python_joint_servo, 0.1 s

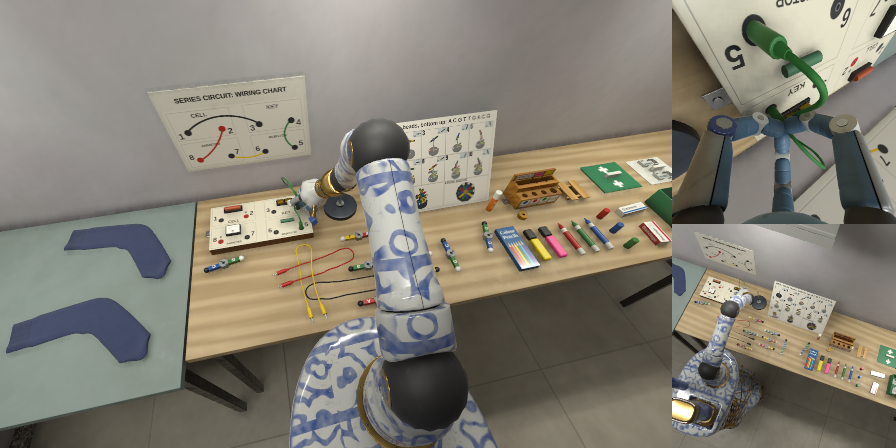R joints 5 59 2 89 84 30 -128, 682 96 60, 45 50 -74, 50 55 67, 2, tips 0 -8 131, 9 3 133, -9 3 133. Torso joints 577. Base. Head -14 53. Camera 12 133 813, 58 -15 -80, -24 -97 0
arm.servo_j([0.079, 1.026, 0.033, 1.555, 1.471, 0.531, -2.226])
arm.gripper.move(0.002)
arm.move_thumb(0.000, -0.008, 0.131)
arm.move_index(0.009, 0.003, 0.133)
arm.move_middle(-0.009, 0.003, 0.133)
torso.move(0.577)
base.move(0.000, 0.000, 0.000)
head.move(-0.245, 0.924)

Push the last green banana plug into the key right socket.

arm.servo_j([0.080, 1.022, 0.034, 1.561, 1.472, 0.530, -2.228])
arm.gripper.move(0.006)
arm.move_thumb(0.000, -0.015, 0.132)
arm.move_index(0.011, 0.006, 0.132)
arm.move_middle(-0.011, 0.007, 0.132)
head.move(-0.246, 0.922)
